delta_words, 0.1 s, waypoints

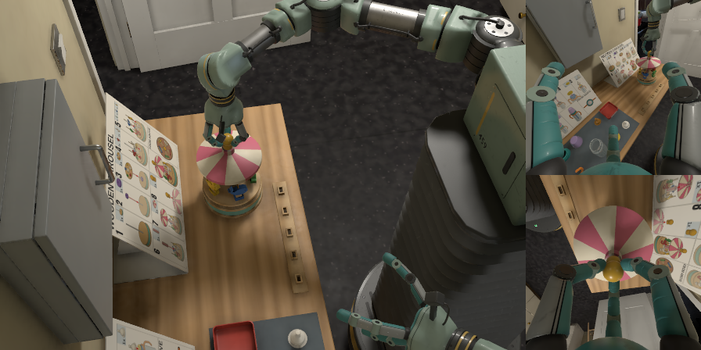R -110 1156 904, 0 100 0, -85 0 52, 24, tips 0 -20 146, 18 10 146, -17 11 146. L 162 955 390, -78 25 58, 49 -34 80, 142, tips 0 82 147, 71 -41 147, -71 -41 147. Base. Camera 1406, -2 82 57, 100 2 0

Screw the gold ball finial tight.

R right 0 cw 59 close 14t500515492i478488487m519488489 L away 1 tipaway 0 B500500500
